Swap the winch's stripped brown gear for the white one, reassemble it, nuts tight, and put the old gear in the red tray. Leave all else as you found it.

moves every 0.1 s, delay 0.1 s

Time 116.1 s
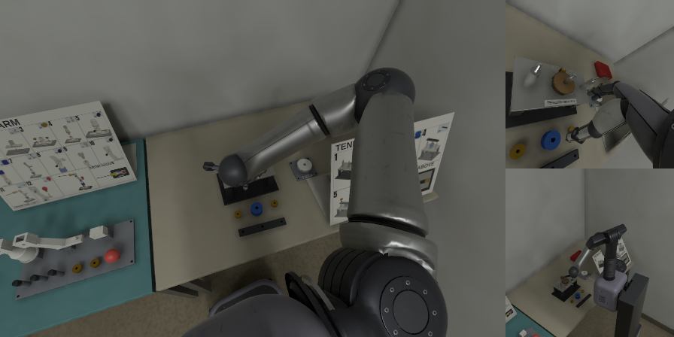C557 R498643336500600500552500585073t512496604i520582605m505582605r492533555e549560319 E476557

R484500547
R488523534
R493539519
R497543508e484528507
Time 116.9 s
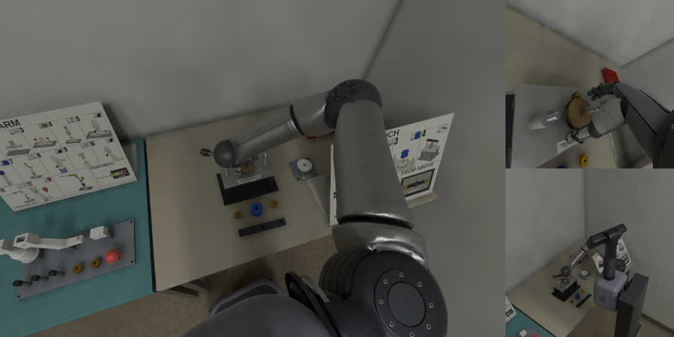C557 R493656352500600500552500585073t512496604i520582605m505582605r492533556e541566322 E476557

R500502498
hold
hold
hold
Rt500509500i500491500m500491500
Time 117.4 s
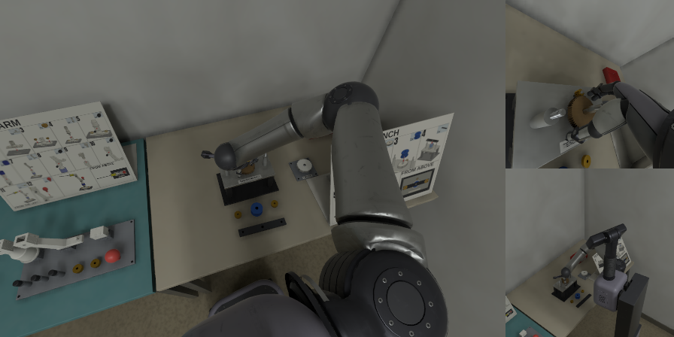C557 R493657352500600500552500585073t512496604i520582605m505582605r492533556e540568322 E476557

Rt500512500i500487500m500488500
Rt500512500i500488500m500488500
Rt500511500i500489500m500489500
Rt500499500i499500500m500498500
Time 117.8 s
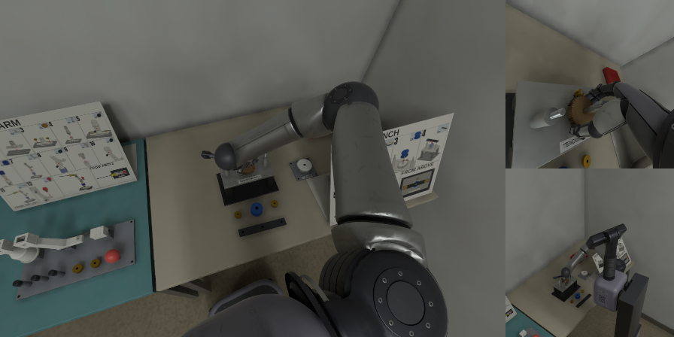C557 R493657352500600500552500585052t512506605i520571605m505571605r492533556e540568322 E476557

Rt501506500i499498500m500498500r500500499
R499499499t501514499i499495500m500496499r500500498
Rt501520498i500491499m500493498r500500497
R499496499
R499491499i499489499m500491498r500500498
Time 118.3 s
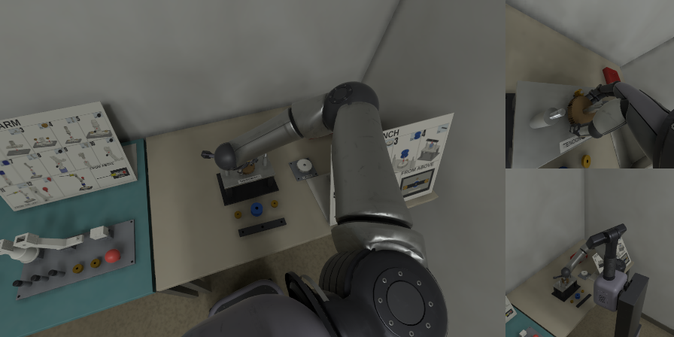C557 R493657352500600500552500585050t513508605i520570605m505570605r492534554e540568322 E476557

R499483499t501518498i499490499r500500498
R500475499r500500498
R500469499r500500498
R500465499
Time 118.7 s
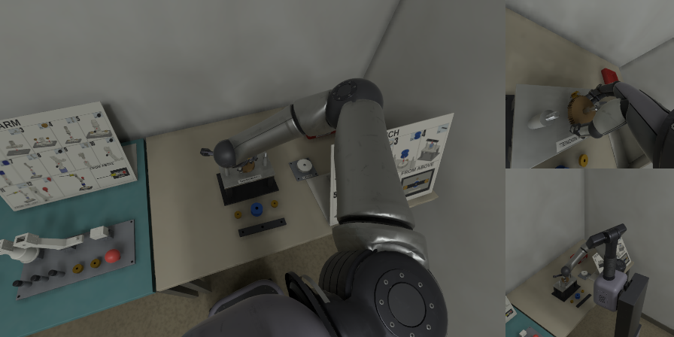C557 R493653352500600500552500585049t513508604i520569605m505570605r492534551e541565321 E476557

R499465499r500500498
R499468499
R499476499
Rr500501499
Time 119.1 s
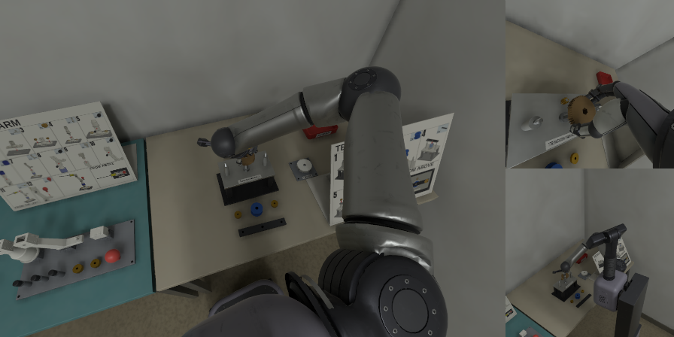C557 R493644352500600500552500585049t513508604i520569605m505570605r492534550e544559320 E476557

hold
hold
Rr500501499
hold
B500499500
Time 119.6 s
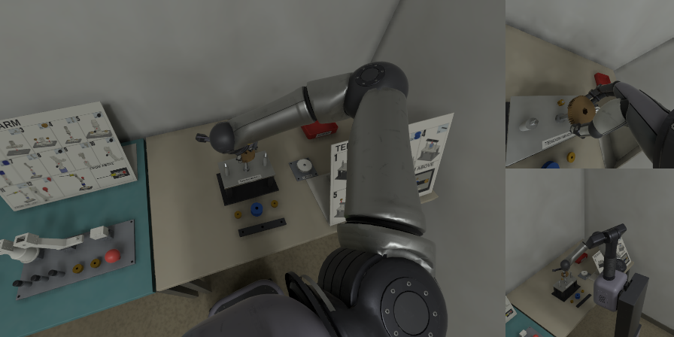C557 R493639352500600500552500585049t513508604i520569605m505570605r492535548e545557319 E476557

B502493500
Rr499501499 B505482500
B509469500
B512457501
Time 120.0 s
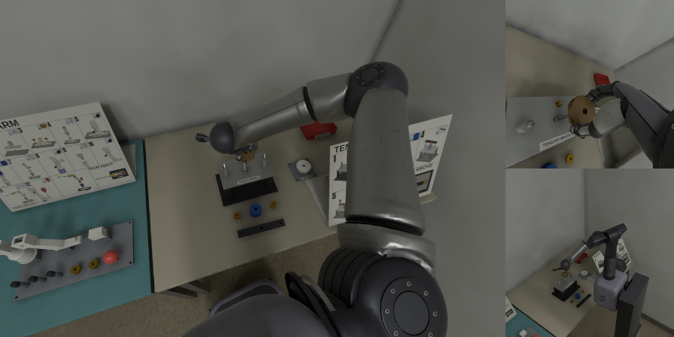C557 R494639352500600500552500585049t513508604i520569605m505570605r492535547e547558321 E476557

B514447501
B516441501
B517438500
B517438500
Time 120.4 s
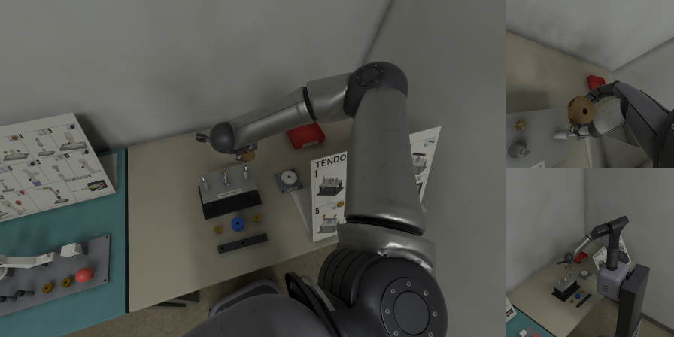C557 R493639352500600500552500585049t513508604i520569605m505570605r491536547e545558320 E476557

B516440500
B515446501
B513455501
B510466500
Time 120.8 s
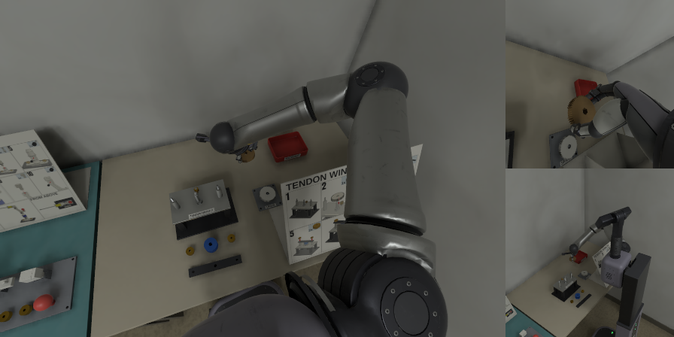C557 R493640352500600500552500585049t513508604i520569605m505570605r491536547e547557321 E476557

B506479500
B502491500
hold
hold
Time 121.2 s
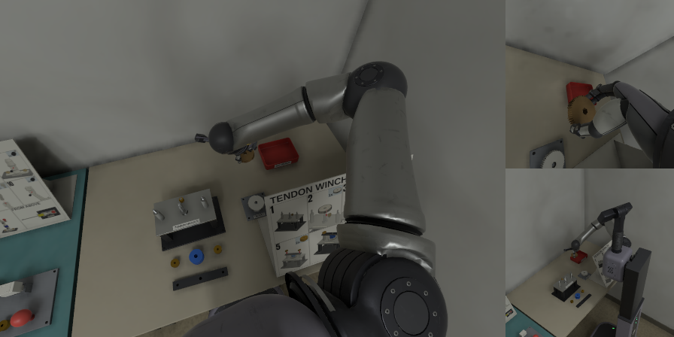C558 R492640351500600500552500585049t513508604i520569605m505570605r491536547e544557319 E476557

hold
hold
R508499507500501500500
R515498515500502500500
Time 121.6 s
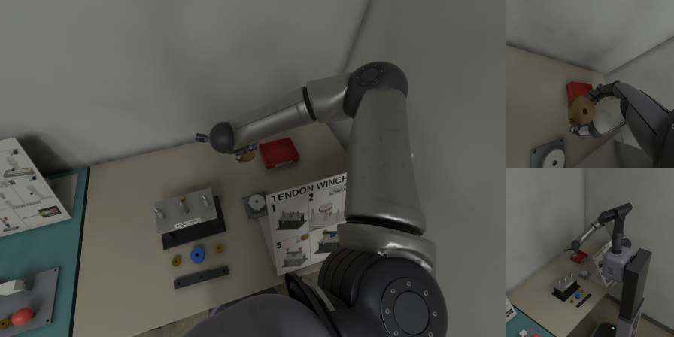C557 R493639352500600500552500585049t513508604i520569605m505570605r491536547e545558320 E476557

R528498527500503500500
R539499537500505500500
R547504545500506500500
R549510547500507500500
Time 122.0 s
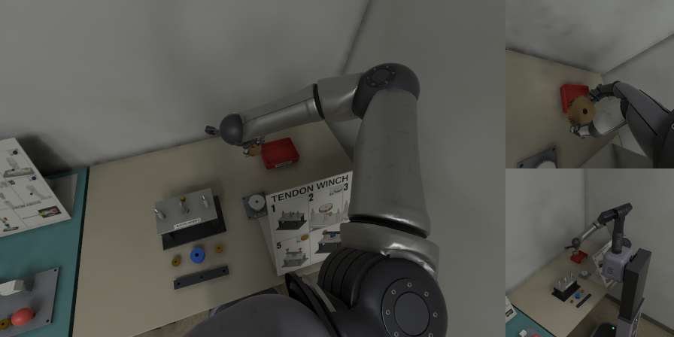C557 R500639359500600500555500584049t513508604i520569605m505570605r491536547e550558319 E476557

R547523545500507500500
R542535540501507500500
R536546534501506499500
R528550527501506500500
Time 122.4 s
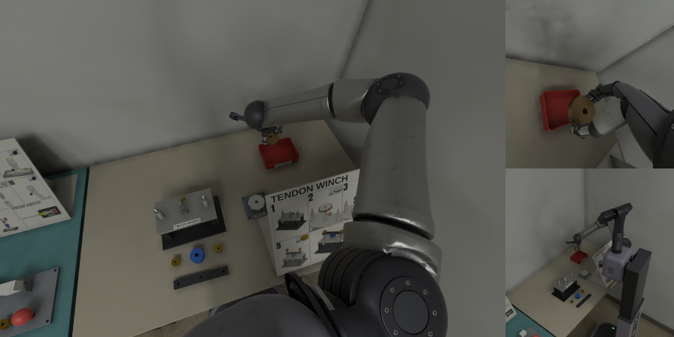C557 R515645374499600499561501579049t513508604i520569605m505570605r491536547e554562318 E476557

R521544519501505500500
R514534513e491525504
R508520507501502500500
hold
